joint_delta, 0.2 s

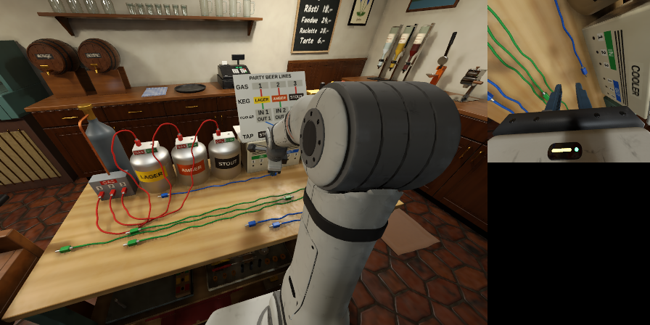R joints 14 4 120 -8 32 103, 528 -129 940, 39 -17 -91, 85 -32 42, 27. Torso joints 350. Base. Camera 7 129 1396, 78 -20 -60, -24 -97 0

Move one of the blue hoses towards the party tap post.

R482582444295516579500 B500500500
